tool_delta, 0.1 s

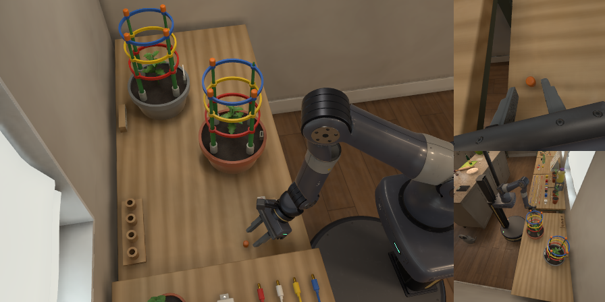R 70 1162 472, -58 78 -24, -38 0 93, 40. Base. Camera 1213, -1 83 56, 100 1 0

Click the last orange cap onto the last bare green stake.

R500500503 B500500500
